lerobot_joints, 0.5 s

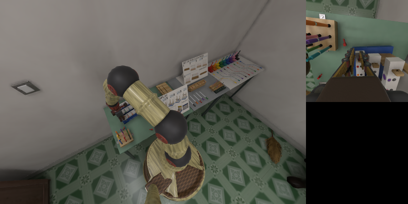R joints -16 20 38 92 0 29 -78, 547 148 96, 1 0 -100, 100 6 1, 18. Torso joints 249. Camera 37 152 969, 46 -33 -82, -58 -82 0
{"j1.pos": -15.9, "j2.pos": 20.0, "j3.pos": 37.9, "j4.pos": 92.3, "j5.pos": 0.1, "j6.pos": 29.1, "j7.pos": -77.8, "grip.pos": 13, "t1.pos": 248.8}

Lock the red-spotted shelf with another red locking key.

{"j1.pos": -15.7, "j2.pos": 19.9, "j3.pos": 37.9, "j4.pos": 92.4, "j5.pos": 0.0, "j6.pos": 29.1, "j7.pos": -77.9, "grip.pos": 13, "t1.pos": 248.8}
